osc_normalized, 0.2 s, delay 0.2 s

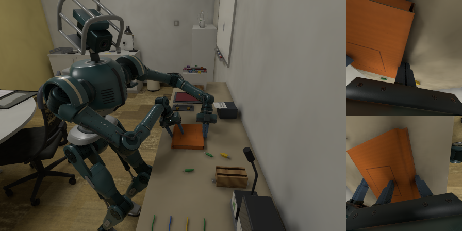R 357 177 807, 31 19 -93, -88 -32 -36, 56. L 505 235 799, 15 -56 -81, 93 35 -7, 2. Base. Camera 762 -697 1435, -39 79 -47, 90 43 -2

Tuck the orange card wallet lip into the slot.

[0.005, 0.005, 0.000, 0.000, 0.000, 0.000, 0.02, 0.000, 0.000, 0.000, 0.000, 0.000, 0.000, 0.88, 0.000, 0.000, 0.000]
